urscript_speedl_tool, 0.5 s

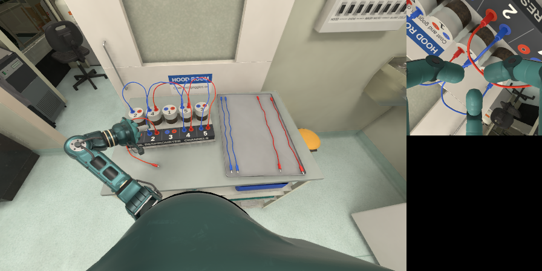R -277 527 415, 15 66 74, -95 31 -9, 24, tips 0 -20 136, 17 10 137, -18 10 136. Base. Head -8 54. Camera 1570, 0 81 58, 100 0 0

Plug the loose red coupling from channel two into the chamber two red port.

speedl(in_tool([0.053, 0.015, -0.023, -0.28, 0.33, -0.58]), a=5)
rq_move(213)
set_thumb([0.000, 0.000, 0.000])
set_index([0.000, 0.000, 0.000])
set_middle([0.000, 0.000, 0.000])
set_base([0.000, 0.000, 0.000])
set_head([0.00, 0.00])
